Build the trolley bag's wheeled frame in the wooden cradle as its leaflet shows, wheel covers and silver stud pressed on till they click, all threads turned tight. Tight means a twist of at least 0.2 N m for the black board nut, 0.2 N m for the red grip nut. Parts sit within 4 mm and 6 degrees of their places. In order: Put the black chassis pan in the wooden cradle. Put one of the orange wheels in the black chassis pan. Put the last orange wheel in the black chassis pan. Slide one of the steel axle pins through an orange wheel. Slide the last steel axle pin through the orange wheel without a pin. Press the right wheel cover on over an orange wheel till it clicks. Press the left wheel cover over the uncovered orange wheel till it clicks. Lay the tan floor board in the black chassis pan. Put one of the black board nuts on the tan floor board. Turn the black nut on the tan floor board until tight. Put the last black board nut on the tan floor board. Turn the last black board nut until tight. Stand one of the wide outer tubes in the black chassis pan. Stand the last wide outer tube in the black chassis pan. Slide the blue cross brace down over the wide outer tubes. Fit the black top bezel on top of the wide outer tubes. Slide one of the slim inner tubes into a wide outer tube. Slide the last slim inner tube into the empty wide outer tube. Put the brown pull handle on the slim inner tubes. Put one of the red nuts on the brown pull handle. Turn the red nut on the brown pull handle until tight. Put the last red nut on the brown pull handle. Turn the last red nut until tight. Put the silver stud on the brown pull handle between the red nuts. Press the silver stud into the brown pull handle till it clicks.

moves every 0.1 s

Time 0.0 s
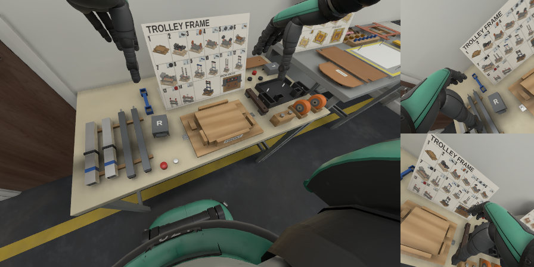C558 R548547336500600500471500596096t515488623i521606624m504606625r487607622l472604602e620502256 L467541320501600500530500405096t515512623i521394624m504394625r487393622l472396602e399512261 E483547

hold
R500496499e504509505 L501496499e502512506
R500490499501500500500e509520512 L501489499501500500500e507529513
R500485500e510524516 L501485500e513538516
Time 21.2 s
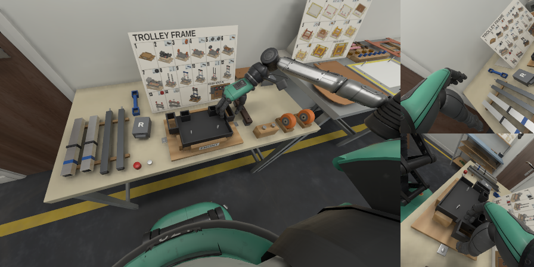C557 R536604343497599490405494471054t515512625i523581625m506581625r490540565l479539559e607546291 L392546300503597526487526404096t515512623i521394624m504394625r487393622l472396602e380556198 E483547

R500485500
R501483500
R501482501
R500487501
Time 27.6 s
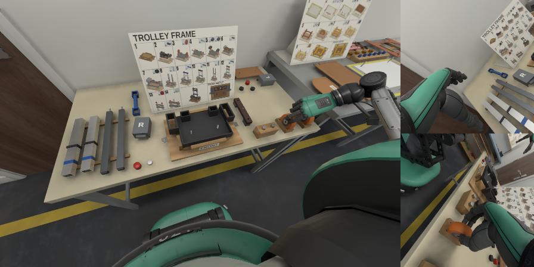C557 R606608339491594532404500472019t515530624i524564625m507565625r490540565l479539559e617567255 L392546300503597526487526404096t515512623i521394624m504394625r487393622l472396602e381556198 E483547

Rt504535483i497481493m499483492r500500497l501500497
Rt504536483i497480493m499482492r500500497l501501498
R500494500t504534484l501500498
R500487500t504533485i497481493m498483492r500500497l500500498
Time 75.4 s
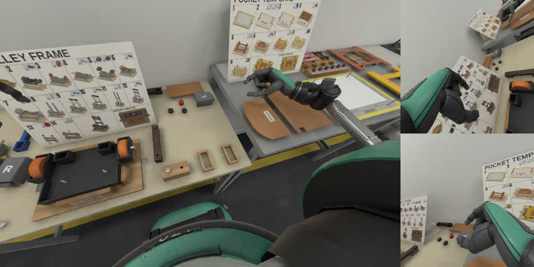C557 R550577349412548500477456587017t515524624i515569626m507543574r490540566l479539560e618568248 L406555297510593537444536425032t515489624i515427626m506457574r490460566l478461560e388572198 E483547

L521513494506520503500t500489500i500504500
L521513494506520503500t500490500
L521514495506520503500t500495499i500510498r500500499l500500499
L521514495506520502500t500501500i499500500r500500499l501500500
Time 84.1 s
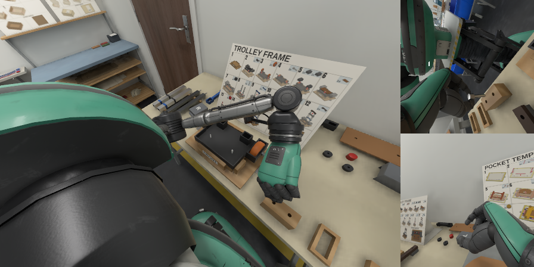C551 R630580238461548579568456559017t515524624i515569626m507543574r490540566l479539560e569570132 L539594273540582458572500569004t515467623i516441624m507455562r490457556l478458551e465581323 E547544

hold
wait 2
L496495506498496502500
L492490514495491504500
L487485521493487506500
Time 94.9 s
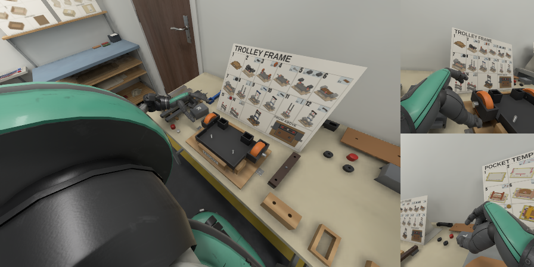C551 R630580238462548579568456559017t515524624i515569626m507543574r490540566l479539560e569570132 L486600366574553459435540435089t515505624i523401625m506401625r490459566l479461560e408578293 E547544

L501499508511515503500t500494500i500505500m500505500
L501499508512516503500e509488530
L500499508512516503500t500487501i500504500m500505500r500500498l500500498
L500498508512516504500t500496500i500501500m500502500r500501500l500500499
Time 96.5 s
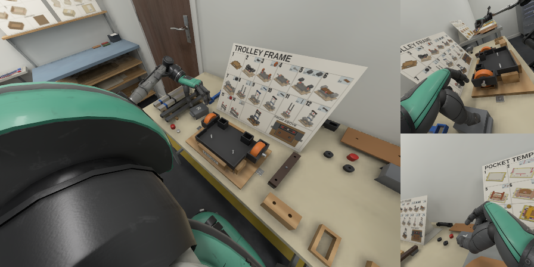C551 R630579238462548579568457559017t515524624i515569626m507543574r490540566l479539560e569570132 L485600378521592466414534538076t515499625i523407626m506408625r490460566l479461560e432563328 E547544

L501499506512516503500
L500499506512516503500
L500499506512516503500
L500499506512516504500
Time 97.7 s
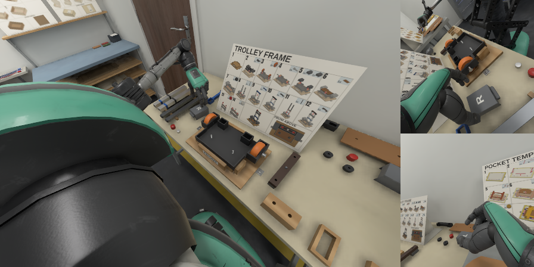C551 R630580238462548579568456559017t515524624i515569626m507543574r490540566l479539560e569570132 L485600385500600500445500584076t515499625i523407626m506408625r490460566l479461560e440556334 E547544

L499500500
hold
L500505500
L500515500
L500523499
L500524499
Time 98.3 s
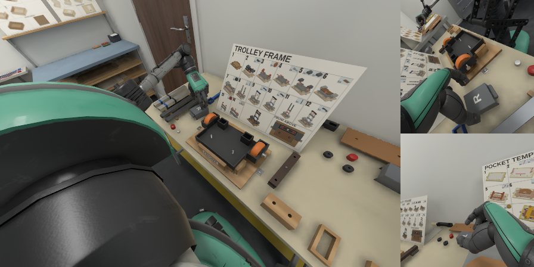C551 R630580238462548579568456559017t515524624i515569626m507543574r490540566l479539560e569570132 L484605385500600500445500583076t515499625i523407626m506408625r490460566l479461560e440558333 E547544

L500520500500501499500
L500516500
L500514500
L499513500
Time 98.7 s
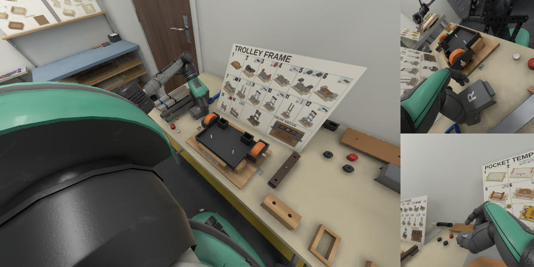C551 R630580238462548579568456559017t515524624i515569626m507543574r490540566l479539560e569570132 L485613385501600500446501584076t515499625i523407626m506408625r490460566l479461560e442560333 E547544

L499510500
L500505500
hold
hold
Lt500498500i500502500m500503500
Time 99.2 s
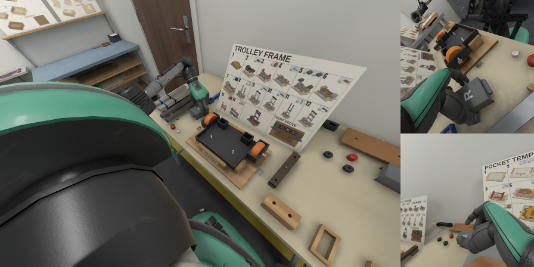C551 R630580238462548579568456559017t515524624i515569626m507543574r490540566l479539560e569570132 L484615385501600500446500584076t515499625i523407626m506408625r490460566l479461560e442561333 E547544

Lt500492500i500508500m500509500
Lt500489500i500511500m500512500
Lt500489500i500511500m500511500
Lt500497500i500504500m500505500
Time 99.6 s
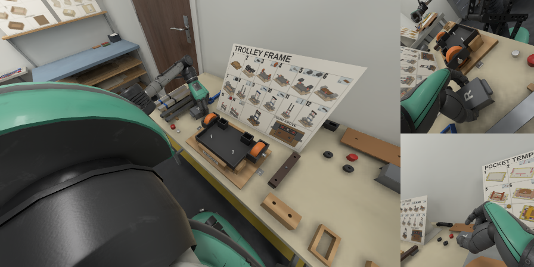C551 R630580238462548579568456559017t515524624i515569626m507543574r490540566l479539560e569570132 L484615385501600500446500584056t515490625i523419626m506419625r490460566l479461560e442561333 E547544

Lt500502500m500499500
Lt501486499i500506500m500506499r500500498l500500499
Lt502469494i499514498m500514496r500500497l501500497
Lt503458489i499521496m500521494r500500497
Lt503461490m499520494r500500497l501499497
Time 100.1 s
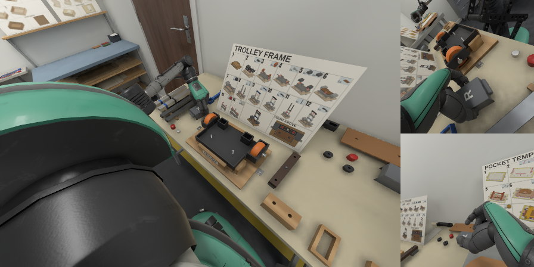C551 R630580238462548579568456559017t515524624i515569626m507543574r490540566l479539560e569570132 L484615385501600500446500584052t515487624i524420625m507420625r490460564l479461557e442561333 E547544

L500499500t502463490m499521494r500500497
L500494500t502467492i498518497m499518496r500500497l500500498
L500489500t502472495i498515498m500515497r500500497l500500498
L500485500t501477496i499512498m500513497l500500498
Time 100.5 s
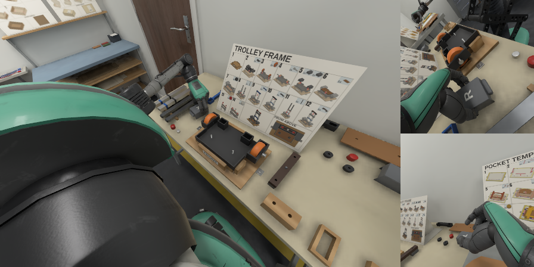C551 R630580238462548579568457559017t515524624i515569626m507543574r490540566l479539560e569570132 L484614385501600500446500584052t515488625i523420625m506420625r490460560l479460554e442561333 E547544

L500483500t501481497i499511499m500511498r500499497l500499498
L500481500t501484498i499509499m499509498l500499498
L500482500t501485498i499508499l500499498
L500488499t501482498i499509499m500510498r499499499
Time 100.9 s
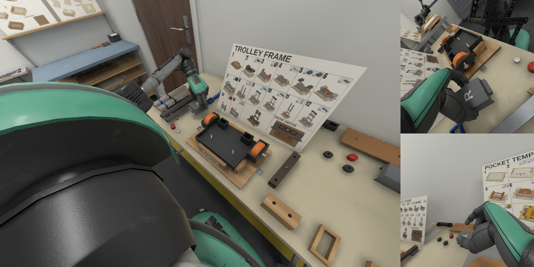C551 R630580238462548579568456559017t515524624i515569626m507543574r490540566l479539560e569570132 L485607385501600500446500584053t515489624i523420625m506420625r490459557l478459552e441559333 E547544

Lt501477497i500512499m500512498l500499499
L499499500t501474496i499513498m500513497r500499499
Lr500499499
Li499512498r500499499
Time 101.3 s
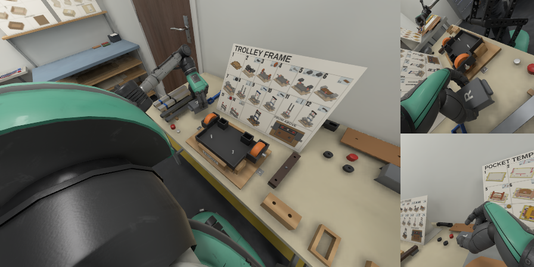C551 R630580238462548579568456559017t515524624i515569626m507543574r490540566l479539560e569570132 L484605385501600500446500584053t515489624i523421625m506421625r490458556l478458551e440558333 E547544

L503493495500499500500t501475496
L508481487500499501500
L514469477500498501500
L521463469500497501500
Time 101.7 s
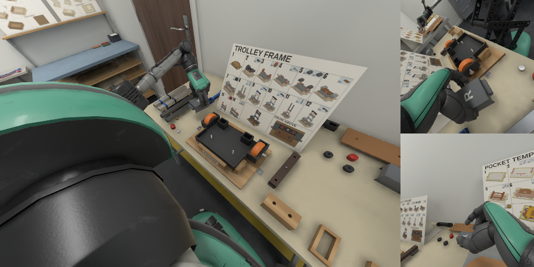C551 R630580238462548579568457559017t515524624i515569626m507543574r490540566l479539560e569570132 L487599381500600501444500583053t515489624i524421625m506421625r490457556l478458551e436557332 E547544

L527464463500496500500e481491496
L534469461499495500500e488493498
L539477460499495500500t502476496i499511498m500512497
L543484460499494499500
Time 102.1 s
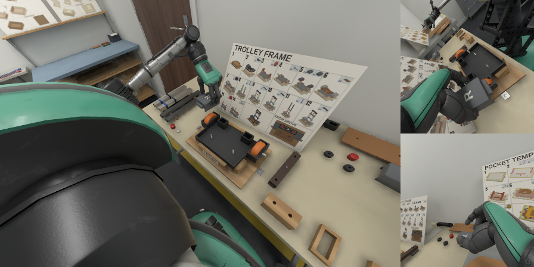C551 R629579237462548579568456559017t515524624i515569626m507543574r490540566l479539560e569570132 L500586366499600501440499580053t515489624i524421625m507421625r490457556l478458551e431555331 E547544

L545489460499494498500
L545492461499494498500
L541493465499494499500
L533494472499495499500
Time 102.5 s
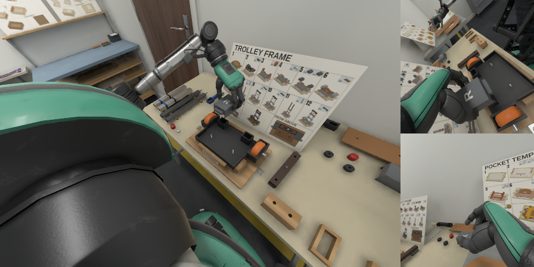C551 R629579237462548579568456559017t515524624i515569626m507543574r490540566l479539560e569570132 L517583351500600500433500574053t515489624i524421625m507421625r490457556l478458551e436559332 E547544

L522497482
L510498492
hold
hold
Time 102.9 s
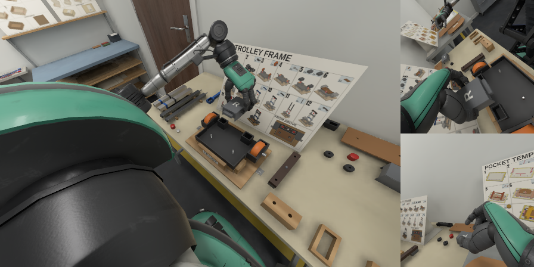C551 R629579237462548579568457559017t515524624i515569626m507543574r490540566l479539560e569570132 L523582346500600500432500573053t515489624i524421625m507421625r490457556l478458551e439560332 E547544

L500500500
hold
hold
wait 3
B497497500
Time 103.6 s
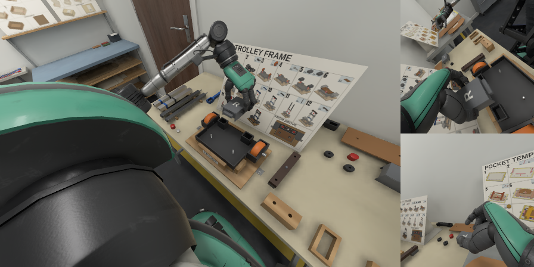C551 R629579237462548579568456559017t515524624i515569626m507543574r490540566l479539560e569570132 L523582346501600500432501573053t515489624i524421625m507421625r490457556l478458551e439560332 E547544

B489491500
B479483500
L500497495 B473478501
B473477501
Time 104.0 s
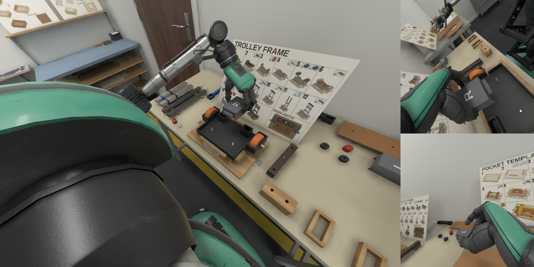C551 R630579238462548579568456559017t515524624i515569626m507543574r490540566l479539560e569570134 L523582346501600500432501573053t515489624i524421625m507421625r490457556l478458551e439560334 E547544

B480483500
B491490500
B499489501
B502477501
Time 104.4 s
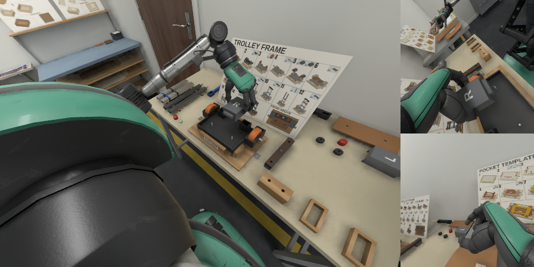C551 R630579237462548579568457559017t515524624i515569626m507543574r490540566l479539560e569570131 L524582345501600499432501573053t515489624i524421625m507421625r490457556l478458551e439560331 E547544

B503462501
B503452501
B503451502
B503457501
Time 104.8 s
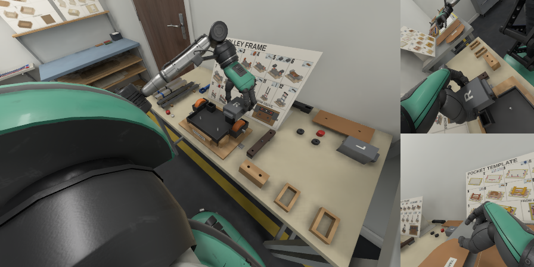C550 R629580238462547579568456559017t515524624i515569626m507543574r490540566l479539560e566570135 L523581346500600500432500573053t515489624i524421625m507421625r490457556l478458551e436561335 E547544

B503470501
B501486501
hold
hold
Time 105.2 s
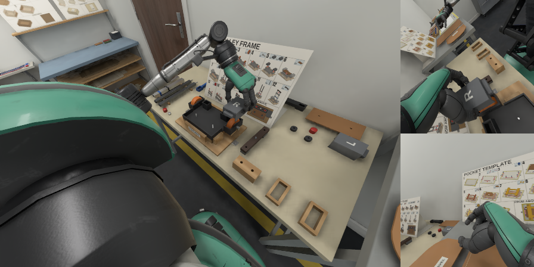C551 R629579237462548579568456559017t515524624i515569626m507543574r490540566l479539560e569570132 L523582346501600500432501573053t515489624i524421625m507421625r490457556l478458551e439560332 E547544

hold
hold
hold
hold
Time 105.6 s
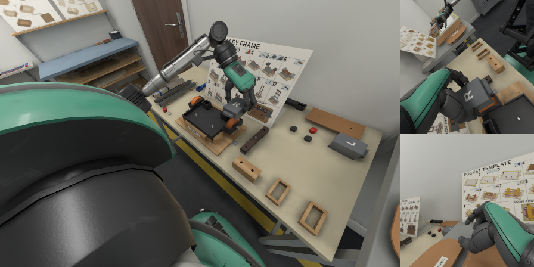C551 R629579237462547579568457559017t515524624i515569626m507543574r490540566l479539560e569570132 L523582346501600500432501573053t515489624i524421625m507421625r490457556l478458551e438560332 E547544

hold
L498506501
L499513502
L499516501
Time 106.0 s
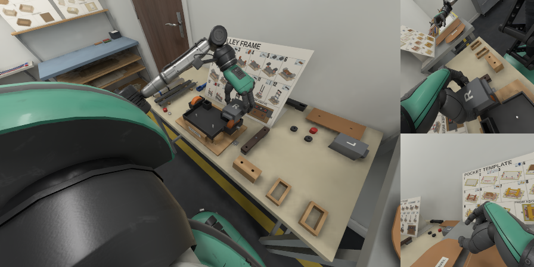C551 R629579237462548579568456559017t515524624i515569626m507543574r490540566l479539560e569570132 L523585346501600500432501573053t515489624i524421625m507421625r490457556l478458551e438561332 E547544

L500514501
L499509500
hold
hold
hold
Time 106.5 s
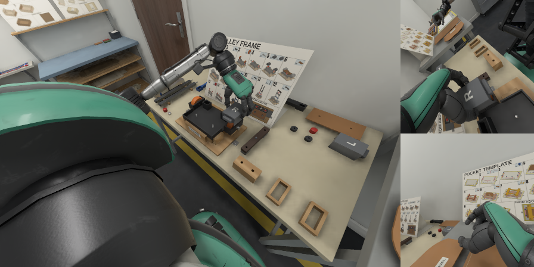C551 R629579237462548579568456559017t515524624i515569626m507543574r490540566l479539560e569570132 L523588346501600500432501573053t515489624i524421625m507421625r490457556l478458551e437562331 E547544

hold
L501504499500501499500
L502509499
L502514499500501499500
L501516499
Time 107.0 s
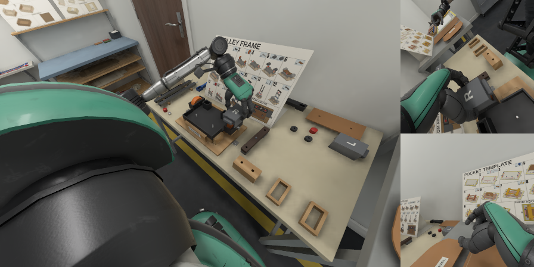C551 R629579237462548579568456559017t515524624i515569626m507543574r490540566l479539560e569570132 L524592346502600500432501574053t515489624i524421625m507421625r490457556l478458551e437563330 E547544

L500515499
L500513499
L500509499
L501507499
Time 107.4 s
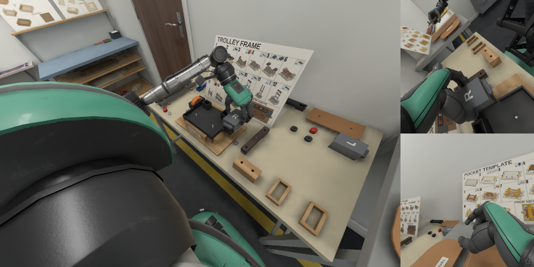C551 R629579237462548579568456559017t515524624i515569626m507543574r490540566l479539560e569570132 L524597346502600500433501574053t515489624i524421625m507421625r490457556l478458551e437565329 E547544

L501506499
L500507499t503476496i499511499m499512497
hold
L500501500
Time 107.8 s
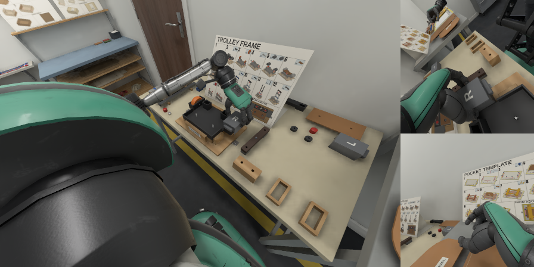C551 R629579237462548579568456559017t515524624i515569626m507543574r490540566l479539560e569570132 L524600346502600500433501574053t516489624i524421625m506421625r490457556l478458551e437565329 E547544

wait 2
Lt502469494i499514498m499515496
Lt502468494i499515498m499516496
L500502500t502467493
L500507500t502468493
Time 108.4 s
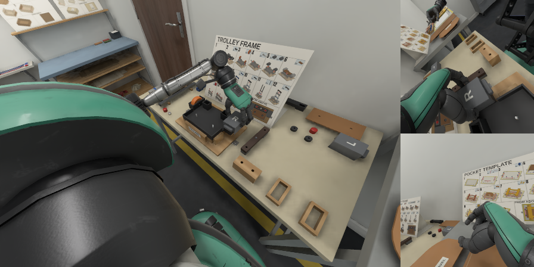C551 R629579237462548579568456559017t515524624i515569626m507543574r490540566l479539560e569570132 L524600346502600500433501574052t516489624i524421625m506421625r490457556l478458551e437565329 E547544

L500511500
L500515500t501470494i499514498m500514496
L500516500
L500516500t501472495i499513498m500513497
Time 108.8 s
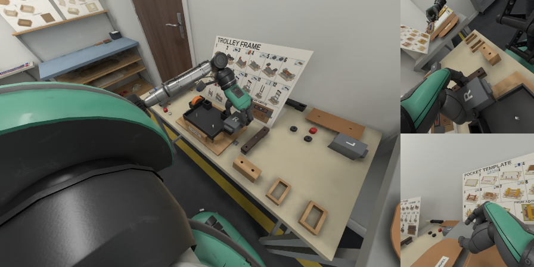C551 R630579238462547579568456559017t515524624i515569626m507543574r490540566l479539560e569570133 L524601346502600501433501574052t516489624i523421625m506422625r490457556l478458551e437566330 E547544

L499511500
L499505501
L499499501t501471495i499513498
L500494501
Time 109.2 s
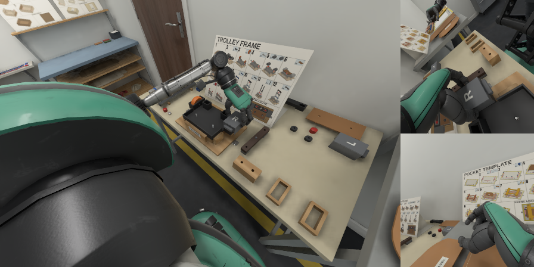C551 R629579237462548579568456559017t515524624i515569626m507543574r490540566l479539560e569570132 L524600346502600500433501574053t516489624i523421625m506422625r490457556l478458551e437566329 E547544

L500492500
hold
Lt501472495
hold
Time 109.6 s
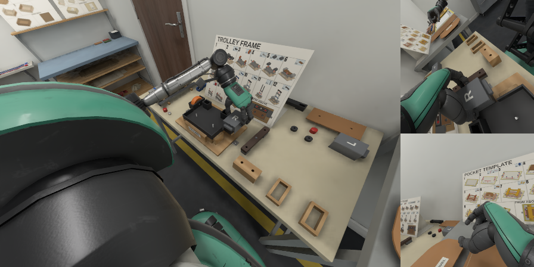C551 R629579237462548579568456559017t515524624i515569626m507543574r490540566l479539560e569570132 L524599346502600499432502574053t516490624i523422625m506422625r490457556l478458551e437565329 E547544

Lt501474496i499511498m500511497
Li499511499m500511498
hold
hold
hold
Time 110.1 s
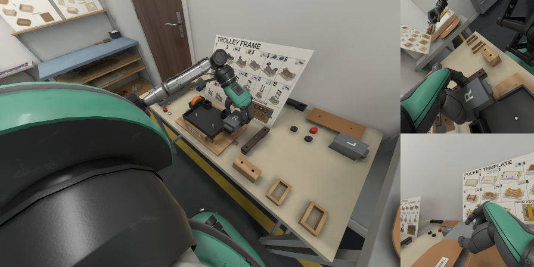C551 R629579237462548579568456559017t515524624i515569626m507543574r490540566l479539560e569570132 L524599346502600499432502574053t516490624i523422625m506422625r490457556l478458551e437565329 E547544

L500501499
L500504499
hold
L500501500
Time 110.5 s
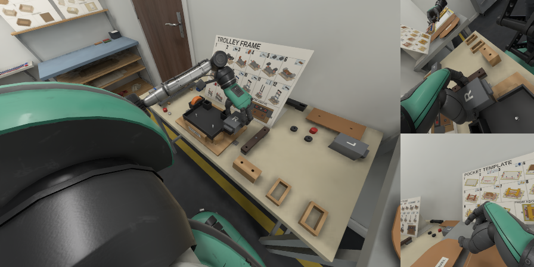C551 R629579237462548579568456559017t515524624i515569626m507543574r490540566l479539560e569570132 L524600346502600500433502574053t516490624i523421626m506422625r490457556l478458551e437566329 E547544

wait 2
Lt500476496
Lt500488499i500505499m500505499
Lt500501500i500499500m500500501
Lm500499500
Lt500501500i500499500m500499500
Lt500501500i500498500m500498499
Lt500503500i500497500m500497500
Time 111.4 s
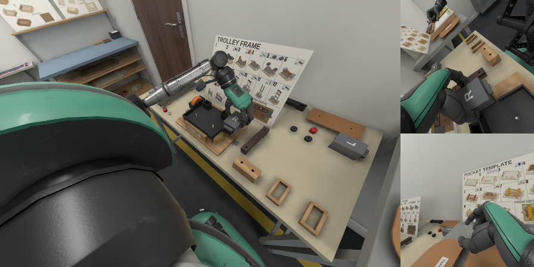C551 R629579237462548579568456559017t515524624i515569626m507543574r490540566l479539560e569570132 L524600346502600500433501574058t516492624i524419626m506419625r490457556l478458551e437566329 E547544

Lt500507500i500492500m500491500r500502503l500501501
Lt499504500r500502506l501502505
Lr500501505l500502504
Lr500500503l501502504
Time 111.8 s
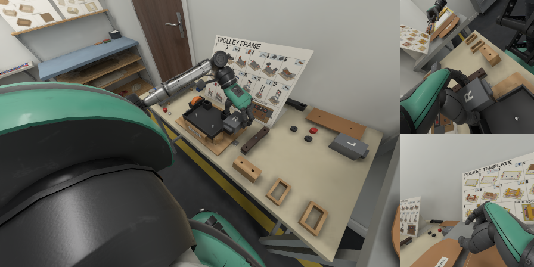C551 R629579237462548579568456559017t515524624i515569626m507543574r490540566l479539560e569570132 L524600346502600500433501574070t516496624i524411626m506411625r490459561l478460555e437566329 E547544

L500497500t499500500r500500502l501502503
L500492500r500500502
L500486500r500500502l500500502
L500484500r500500502
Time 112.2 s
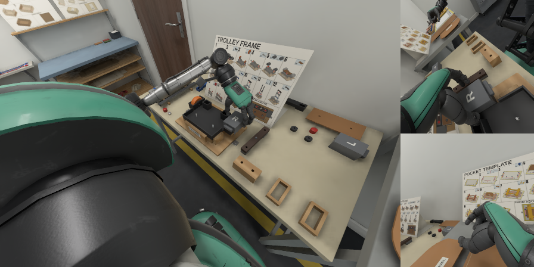C551 R629579237462548579568456559017t515524624i515569626m507543574r490540566l479539560e569570132 L524597346502600500433501574070t515496624i524411626m506411625r490459563l479462558e437565329 E547544

L499483500r500500502
L499482500r500500502l500499501
L500485500
L500492500
